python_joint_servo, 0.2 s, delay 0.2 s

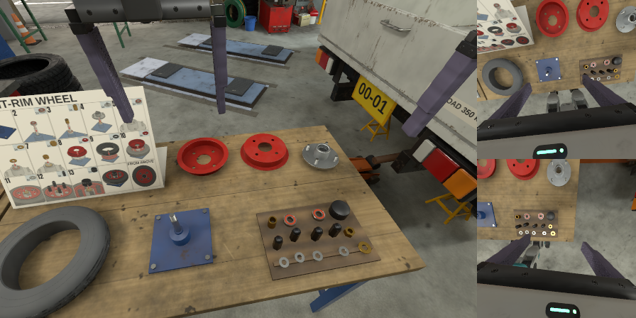R joints -2 116 22 108 -57 96 -146, 353 -390 1158, 2 5 -100, -14 -99 -6, 128. L joints 122 15 -92 80 119 -101 67, 439 36 1185, 0 0 -100, 0 -100 0, 128. Torso joints 393. Base. Camera 149 -13 1363, 68 -11 -72, -16 -99 0
right.servo_j([-0.043, 2.028, 0.386, 1.876, -0.990, 1.680, -2.551])
right.gripper.move(0.128)
left.servo_j([2.125, 0.256, -1.610, 1.393, 2.085, -1.758, 1.178])
left.gripper.move(0.128)
torso.move(0.393)
base.move(0.000, 0.000, 0.000)

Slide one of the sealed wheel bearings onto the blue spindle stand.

right.servo_j([0.180, 1.874, 0.116, 1.902, -1.067, 1.659, -2.481])
left.servo_j([2.125, 0.256, -1.611, 1.395, 2.084, -1.757, 1.179])
